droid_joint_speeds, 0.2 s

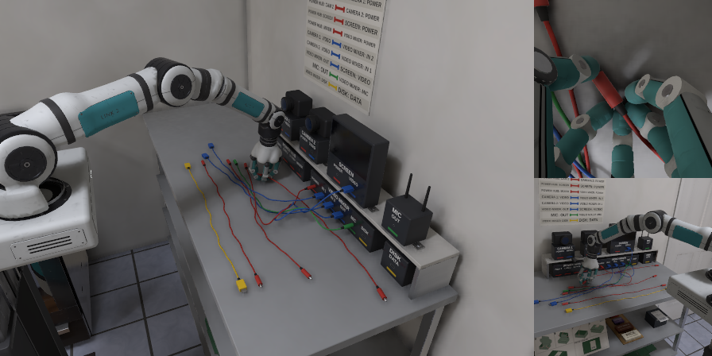R joints -23 75 49 12 55 90, 703 318 17, -4 16 -99, 27 -95 -17, 25, tips 0 -44 146, 16 -5 147, 5 7 147, -5 7 147, -16 -5 147. Torso joints 790. Base. Camera 245 -773 755, 33 78 -53, 92 -40 0

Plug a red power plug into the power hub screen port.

[0.24, 0.00, 0.11, 0.85, -0.01, -0.75, 0.85, 0.000, 0.000, 0.000, 0.000, 0.000, 0.000, 0.000, 0.000, 0.000, 0.000, 0.000, 0.000, 0.000, 0.000, 0.000, 0.000, 0.000, 0.000, 0.00]
